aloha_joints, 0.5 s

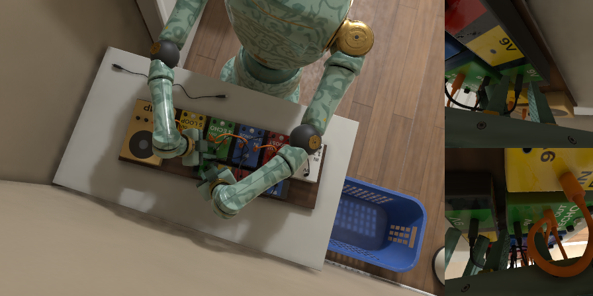R joints 92 1 -62 49 135 -117 -38, 580 52 887, -33 48 -81, -82 -57 0, 28. L joints 94 12 -61 40 140 -121 -44, 642 78 887, -26 -53 -81, 91 -42 -1, 28. Torso joints 197. Base. Camera 709 177 1944, -15 -9 -98, -54 84 0
[1.643, 0.205, -1.066, 0.705, 2.448, -2.113, -0.769, 0.26, 1.599, 0.014, -1.074, 0.862, 2.364, -2.034, -0.669, 0.25, 0.197, 0.000, 0.000, 0.000]

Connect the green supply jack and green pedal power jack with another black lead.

[1.898, 0.218, -1.112, 0.718, 2.650, -2.352, -0.448, 0.26, 1.899, -0.007, -1.115, 0.773, 2.603, -2.307, -0.436, 0.26, 0.197, 0.000, 0.000, -0.001]
